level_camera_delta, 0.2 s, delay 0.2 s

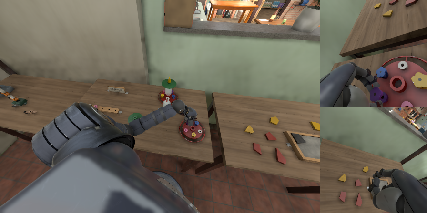R 534 265 113, 0 100 0, 66 0 75, 0, tips 33 78 94, 29 110 122, 5 40 64, -10 38 58, -22 37 54. L 198 640 377, 0 100 0, -92 0 -40, 22, tips 14 -28 124, 24 -65 125, 6 -65 125, -11 -43 56, -22 -42 51. Base. Head 41 52. Camera 1505, 0 79 62, 100 0 0

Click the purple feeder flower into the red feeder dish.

R500500500t500500500i500500500m500500500r500500500l501500501 L500516500500500500485t502480494i498511496m500509497r500500500l500500500 B500500500 E499500
